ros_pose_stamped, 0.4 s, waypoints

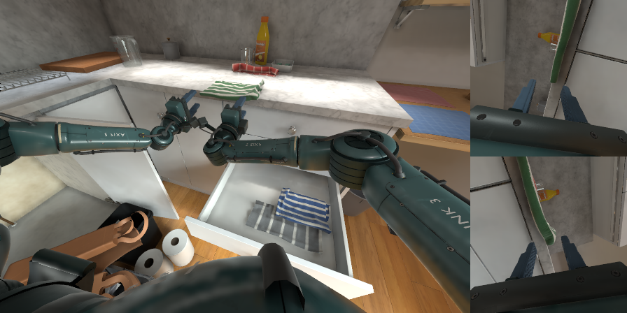R 617 99 910, 97 -15 19, -19 2 98, 44. L 642 285 909, 97 -15 19, 19 -2 -98, 44. Base. Head 12 42. Camera 111 17 1142, 73 15 -67, 21 -98 0
right_pose: {position: {x: 0.6175, y: 0.0990, z: 0.9097}, orientation: {x: 0.484, y: 0.412, z: 0.505, w: 0.584}}
right_gripper: {position: 0.0444}
left_pose: {position: {x: 0.6421, y: 0.2846, z: 0.9090}, orientation: {x: -0.411, y: 0.484, z: -0.583, w: 0.507}}
left_gripper: {position: 0.0444}
base: {forward: 0.0000, left: 0.0000, turn_left: 0.000}
head: {pan: 0.209, tilt: 0.733}

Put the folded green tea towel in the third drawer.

right_pose: {position: {x: 0.6339, y: 0.1054, z: 0.9059}, orientation: {x: 0.464, y: 0.395, z: 0.517, w: 0.601}}
left_pose: {position: {x: 0.6530, y: 0.2519, z: 0.9046}, orientation: {x: -0.394, y: 0.462, z: -0.598, w: 0.524}}
base: {forward: -0.0001, left: -0.0001, turn_left: 0.000}
head: {pan: 0.211, tilt: 0.733}
